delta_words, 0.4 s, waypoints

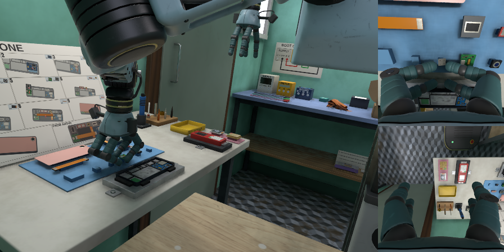R 185 -3 981, 0 100 0, -53 0 -85, 112, tips 19 -66 131, 19 66 131, -19 66 131, -19 -66 131. L -143 287 630, 0 100 0, 51 0 86, 12, tips 19 14 109, 19 -14 109, -19 -14 109, -19 14 109. Base. Camera 1119, 3 26 96, 99 -11 0

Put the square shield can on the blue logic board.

R right 0 L right 1 down 8 away 1 ccw 1 open 1t500500500i500500500m500500500r500500500 B500500500
